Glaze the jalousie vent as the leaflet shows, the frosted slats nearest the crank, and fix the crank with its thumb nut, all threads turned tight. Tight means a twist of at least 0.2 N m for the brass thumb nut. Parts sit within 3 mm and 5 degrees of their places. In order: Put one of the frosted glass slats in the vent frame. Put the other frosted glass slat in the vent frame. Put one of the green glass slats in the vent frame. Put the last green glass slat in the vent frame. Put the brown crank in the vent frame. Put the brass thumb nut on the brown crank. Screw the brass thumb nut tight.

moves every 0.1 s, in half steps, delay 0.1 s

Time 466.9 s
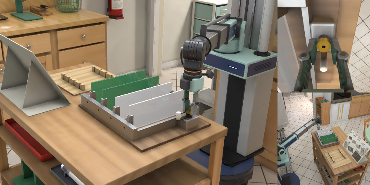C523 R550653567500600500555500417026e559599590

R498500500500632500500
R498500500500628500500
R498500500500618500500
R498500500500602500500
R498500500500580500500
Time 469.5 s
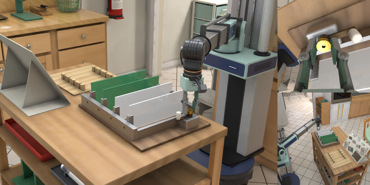C523 R550653567500600500405500469032e559599590

hold
hold
R502496500
R502482500
R502462500
R500432502498500502500
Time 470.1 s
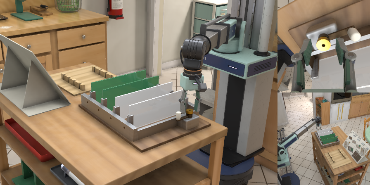C523 R550651567500600500405500470045e559598590

R500410504492500503500
R503404510477500510500
R508414519459500515500
R515428533448500522500
R518438545442500523500
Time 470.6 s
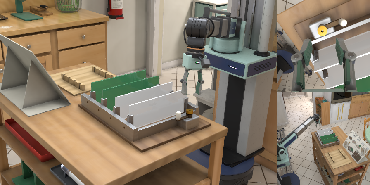C523 R551633569494598483405489471045e562583598

R520450551444500523500
R520458553449500520500
R518468547463500515500
R515474537477500510500
R510484521
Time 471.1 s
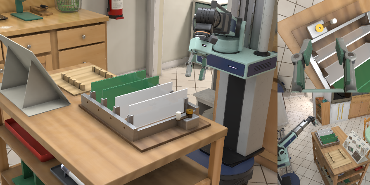C523 R555623580480584449408466479045e574582629

R505492510
hold
hold
hold
hold
